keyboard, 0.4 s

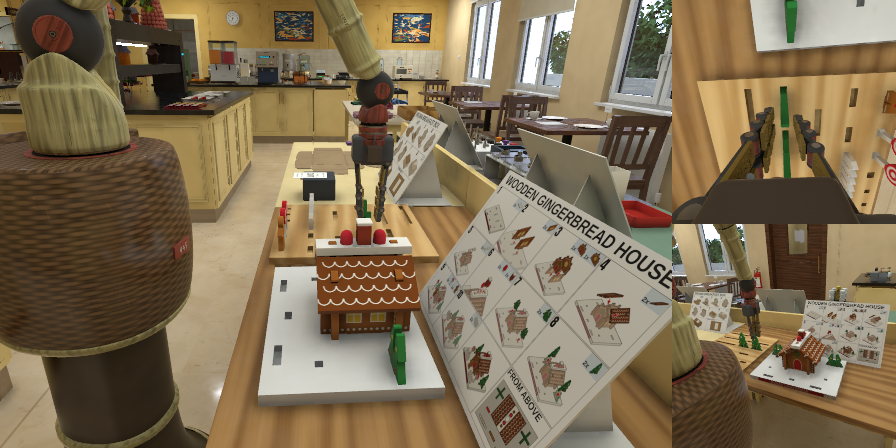R 83 334 976, -1 100 0, -100 -1 -4, 27. Base. Camera 445, 0 35 94, 100 -1 0

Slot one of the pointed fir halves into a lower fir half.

> f15
